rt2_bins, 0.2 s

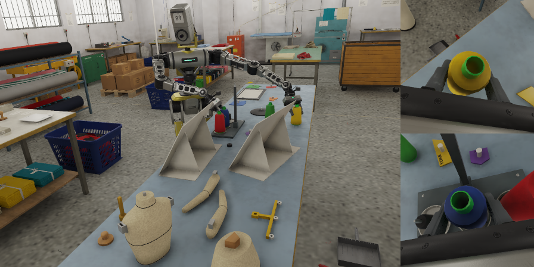R 520 150 95, 37 60 -71, 85 -52 1, 63. L 598 609 78, 71 4 -71, 5 -100 0, 58. Base. Camera 2317 -311 712, -92 15 -37, 18 98 -6

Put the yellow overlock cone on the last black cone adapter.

0 122 119 138 128 128 128 80 128 126 142 129 129 125 144 128 128 128
